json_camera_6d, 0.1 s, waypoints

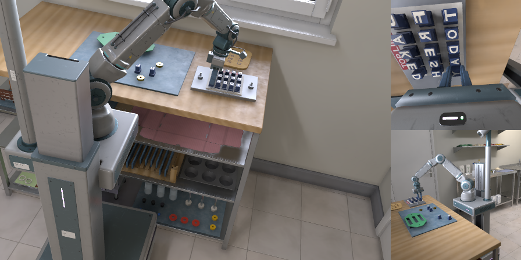R 71 -204 1665, -22 78 59, -15 57 -81, 20. Base. Camera 971, 11 -75 -65
{"arm": {"position": [0.071, -0.204, 1.665], "rotation": [0.963, 0.271, 0.006, -0.155, 0.568, -0.809], "gripper": 0.020}, "base": [0.000, 0.000, 0.000]}

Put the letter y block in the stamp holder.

{"arm": {"position": [0.072, -0.202, 1.669], "rotation": [0.966, 0.259, -0.003, -0.158, 0.582, -0.798], "gripper": 0.000}, "base": [0.000, 0.000, 0.000]}
